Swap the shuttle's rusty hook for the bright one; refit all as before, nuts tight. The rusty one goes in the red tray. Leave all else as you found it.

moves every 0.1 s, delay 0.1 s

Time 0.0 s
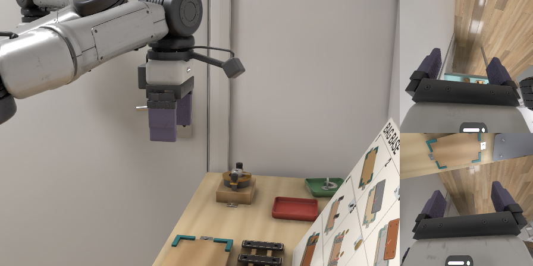C515 R488554458500600500482500402094e433526400 L398549592500600500482500402094e451511531

hold
B501500496
B505500487
B510500473
B515500460
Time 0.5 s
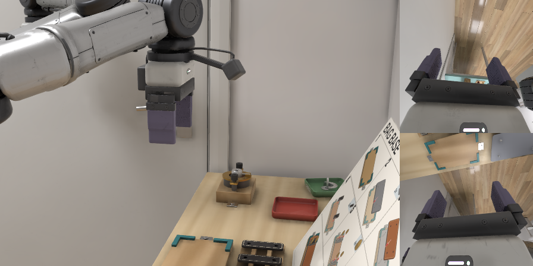C515 R489555452500600500478500402094e432526396 L404549590500600500479500402094e455511526

B519501448
B522502439
B525502431
B527504426
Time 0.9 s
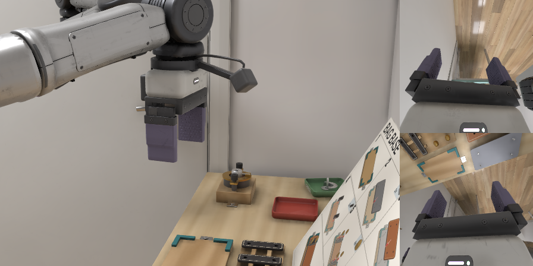C515 R492555426500600500462500408094e426526380 L432549577500600500462500408094e471511505

B528506423
B528507423
B526508426
B523509431
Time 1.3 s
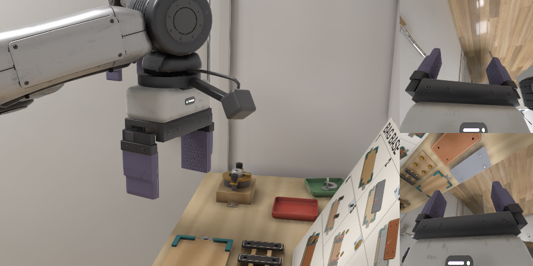C515 R490554393500600500442500419094e416526364 L466549554500600500442500418094e488511475

B520510438
B517509447
B513507459
B508505472
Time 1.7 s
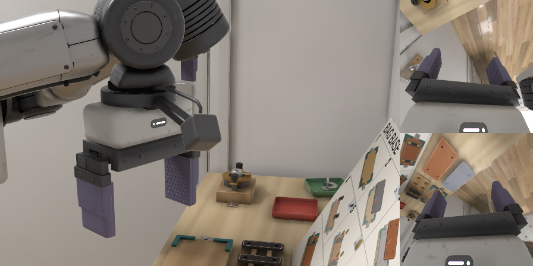C515 R485554373500600500430500429094e407526356 L486549535500600500430500429094e495511454

B504503485
hold
hold
hold
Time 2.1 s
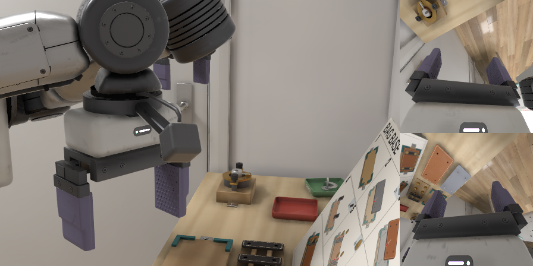C515 R483554370500600500428500431094e405526355 L489549532500600500428500431094e496511451

hold
hold
L506506504500497500460
L512514510500493500460
L520523516500488500460
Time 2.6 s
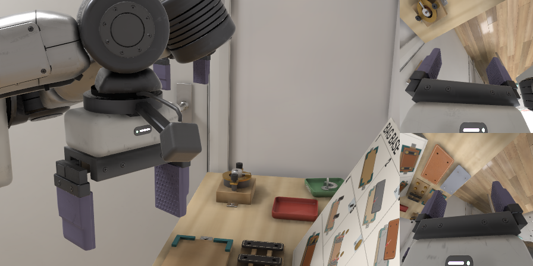C515 R483554370500600500428500431094e405526355 L490551533500600500430500429094e498513453

L527530521500485500500
L531534524500483500500
L532535525501482499500
L532535525501482499500
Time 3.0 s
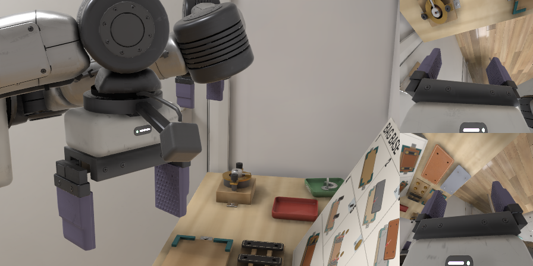C515 R483554370500600500428500431094e405526355 L502564542499600500448499415092e507524462

L532535524500482499460
L531537524500482499460
L528539522500484499467
L521541516500488500500
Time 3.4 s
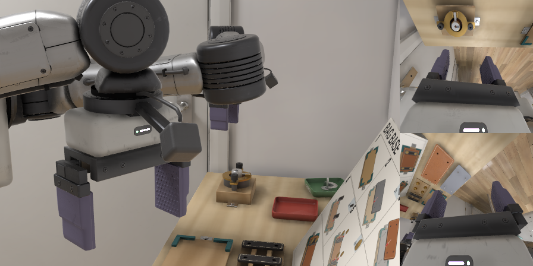C515 R483554370500600500428500431094e405526355 L515579553500600500472500404056e513535472

L513541510500492500500
L507534504
L502522501501499499500
L501510500
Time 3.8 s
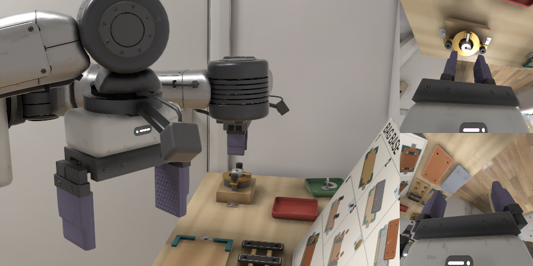C515 R483554370500600500428500431094e405526355 L520594556499600500481500402036e515542475

L500503500
hold
hold
hold
L500506500
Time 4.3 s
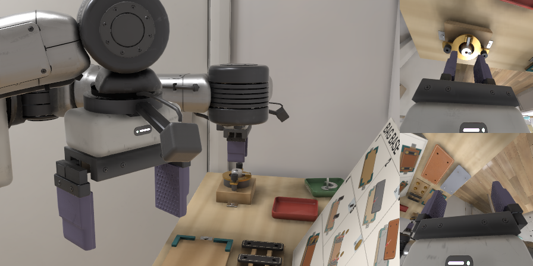C515 R483554370500600500428500431094e405526355 L520596556500600500481500402036e515542475

L500513500
L500518500
L500518500
L500515500
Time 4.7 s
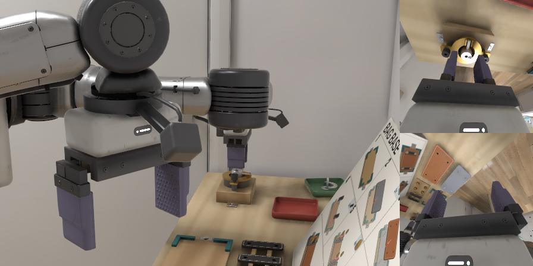C515 R483554370500600500428500431094e405526355 L520602556500600500481500402036e515545475

L500511500
L500506500
hold
hold
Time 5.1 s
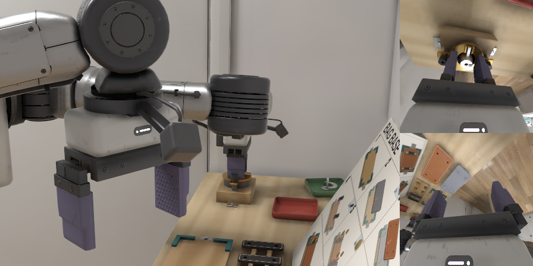C515 R483554370500600500428500431094e405526355 L520606556500600500481500402036e515547476

L500500500500500500464
hold
hold
hold
hold
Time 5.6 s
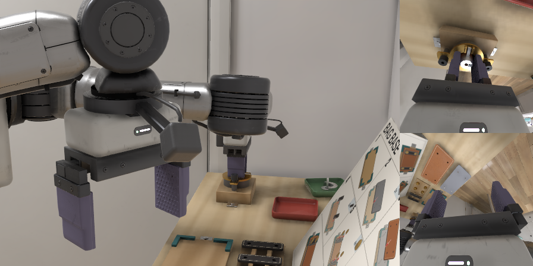C515 R483554370500600500428500431094e405526355 L519606556500600500481500402024e515547476

hold
L500498500
L500491500
L500482500
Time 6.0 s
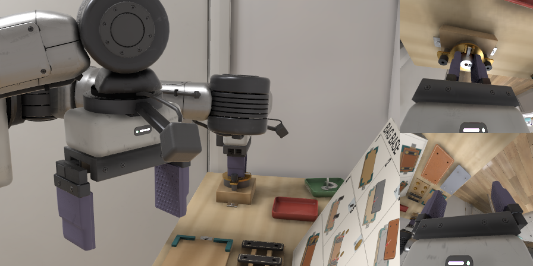C515 R483554370500600500428500431094e405526355 L519604556500600500481500402024e515546476

L501473500
L502469500
L508478501
L516492503
